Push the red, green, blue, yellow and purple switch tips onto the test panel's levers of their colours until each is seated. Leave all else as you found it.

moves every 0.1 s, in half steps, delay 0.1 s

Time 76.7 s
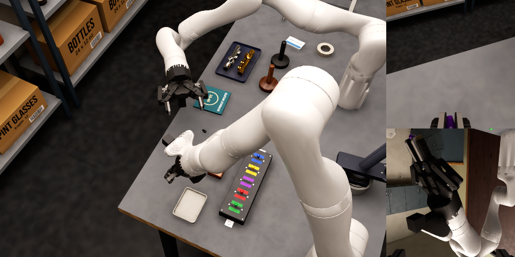C555 R489722422517492402599500517085e534676492 L481751393463586534571503570008e536612339

L526466543502534497500
L525468544504536498500
L524468546504536498500
L522468549505536496500
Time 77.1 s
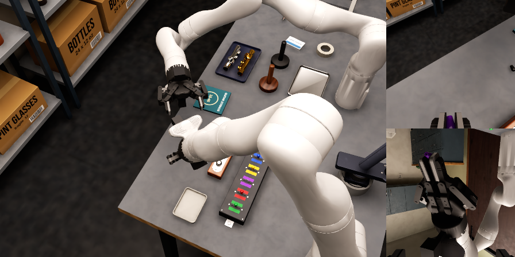C555 R489722422517492402599500517085e534676492 L486743402474587543587502549008e533612326

L518470551507536497500
L510474551508532499500
L504478549507528500500
L499482546503518500500
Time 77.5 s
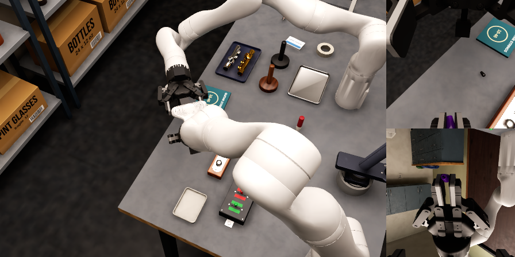C555 R489722422517492402599500517085e534676492 L490736412487585551597501524008e524617316

L496486541501506498500
L498492528
hold
L500500503
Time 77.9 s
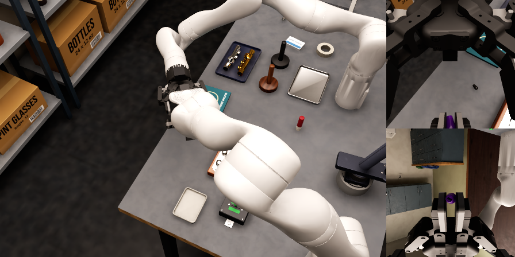C555 R489722422517492402599500517085e534676492 L490733420491585553599500517008e519620318

hold
L501500498
L503504482
L507512466
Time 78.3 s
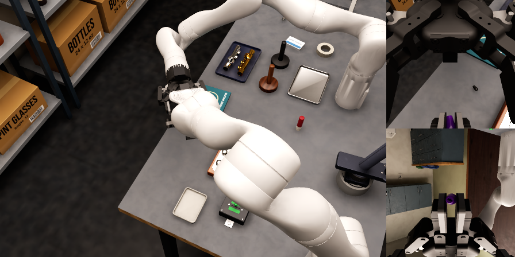C555 R489722422517491402599500517085e534676492 L490733421491584553599500517008e519620318

L512516459490510503500
L518518461477520508500
L524518466471522509500
L532520469469522510500
